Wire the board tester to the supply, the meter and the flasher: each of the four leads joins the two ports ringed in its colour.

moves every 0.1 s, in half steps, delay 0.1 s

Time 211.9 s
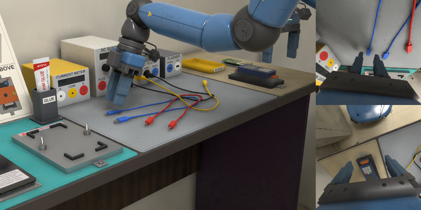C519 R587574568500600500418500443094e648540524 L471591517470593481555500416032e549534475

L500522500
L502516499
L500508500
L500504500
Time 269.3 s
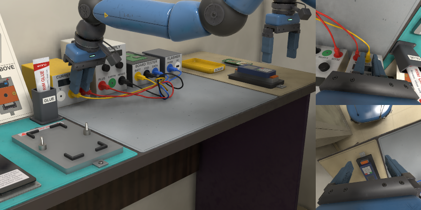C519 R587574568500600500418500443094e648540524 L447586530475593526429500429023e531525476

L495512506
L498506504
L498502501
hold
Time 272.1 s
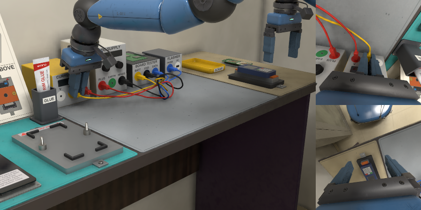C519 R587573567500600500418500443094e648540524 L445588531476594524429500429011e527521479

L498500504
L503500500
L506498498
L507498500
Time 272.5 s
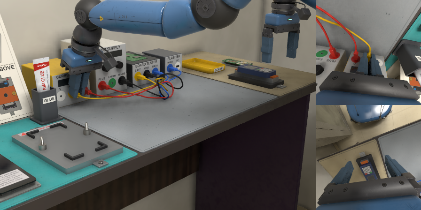C519 R586574569500600500418500443094e648540524 L445588531474593525429500429011e529524477

L507498500
hold
hold
L508498497499502498513
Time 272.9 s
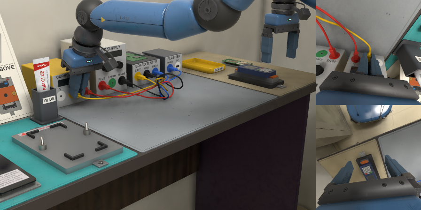C519 R586574568500600500418500443094e648540524 L445588531474593525429500429011e530524477

L508498497
hold
hold
hold
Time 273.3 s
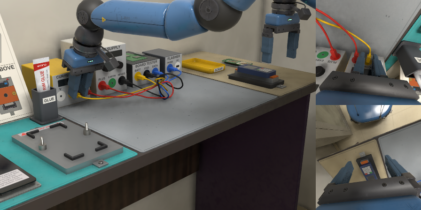C519 R587574568500600500418500443094e648540524 L446588531475593525429500430024e530524476

hold
hold
hold
hold
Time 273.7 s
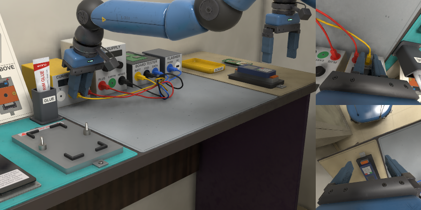C519 R587574568500600500418500443094e648540524 L446588531475593525429500430024e530524476

L503492498
L507486492
L513480488
L517470482
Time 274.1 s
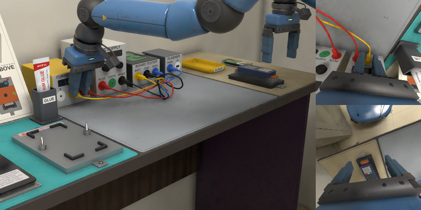C519 R587574568500600500418500443094e648540524 L447585529475593525429500430024e532526475

L527460472
L535454464500500500526
L545450454
L550448447
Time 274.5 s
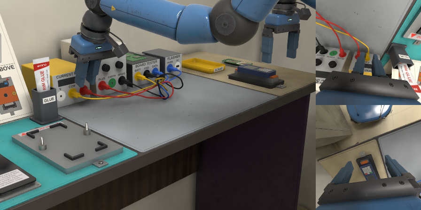C519 R587574568500600500418500443094e648540524 L456574520474593525429500430031e540532469

L549452448
L544460455
L530472467
L518484481
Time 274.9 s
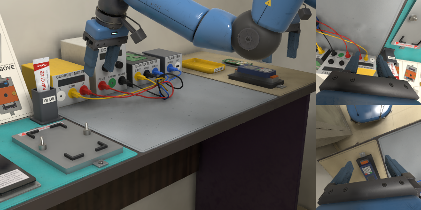C519 R587574568500600500418500443094e648540524 L464566512474593526429500430050e547537464

L508494491
hold
hold
L500498500
hold
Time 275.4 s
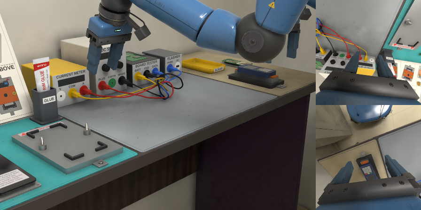C519 R587574568500600500418500443094e648540524 L465566511475593525429500430050e548537463

hold
hold
hold
hold
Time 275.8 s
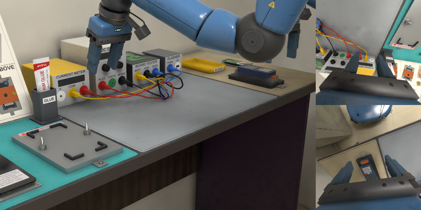C519 R587574568500600500418500443094e648540524 L465566511475593525429500430050e548537463

hold
hold
hold
hold
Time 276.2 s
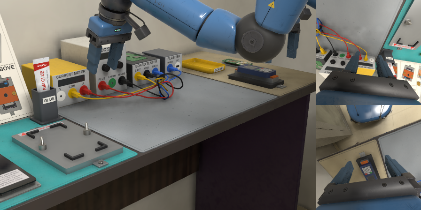C519 R587574568500600500418500443094e648540524 L465566511475593525429500430050e548537463

done
